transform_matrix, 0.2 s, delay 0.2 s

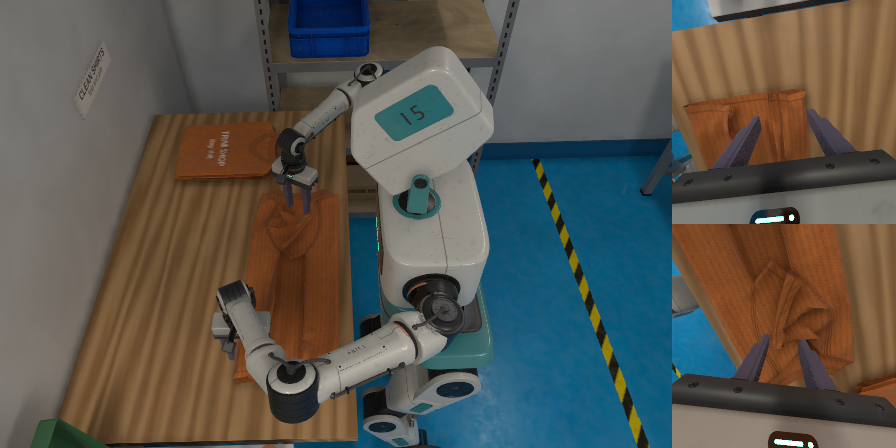R 362 -339 853, 0 1 -100, 87 -49 0, 50. L 464 148 849, 1 0 -100, 100 1 1, 81. Base. Camera 229 761 2071, 1 -64 -76, -100 1 -2
right matrix: 0.491 0.871 0.000 0.362 0.871 -0.491 0.008 -0.339 0.007 -0.004 -1.000 0.853; gripper: 0.050
left matrix: -0.010 1.000 0.011 0.464 1.000 0.010 0.005 0.148 0.005 0.011 -1.000 0.849; gripper: 0.081
base: 0.000 0.000 0.000

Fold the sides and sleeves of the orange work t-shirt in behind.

right matrix: 0.449 0.893 -0.004 0.356 0.893 -0.449 0.004 -0.345 0.001 -0.005 -1.000 0.838; gripper: 0.044
left matrix: -0.009 1.000 0.010 0.464 1.000 0.009 0.006 0.148 0.006 0.010 -1.000 0.849
